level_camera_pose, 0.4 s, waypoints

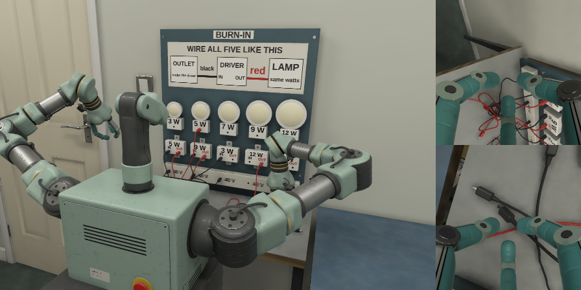R 237 517 974, 13 99 -5, -91 14 38, 23, tips 0 -20 147, 17 10 147, -17 10 147. L -412 308 1183, 19 83 52, -9 -51 86, 24, tips 0 20 146, 17 -10 147, -17 -10 147. Base. Camera 583, 1 28 96, 100 -2 0
R559629494513599495409514538023t500500500i500500500m500500500 L397577546519583552491449586024t500500500i500500500m500500500 B500500500

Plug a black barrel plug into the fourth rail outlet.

R561639493511599496406511533023t500501500m500500499
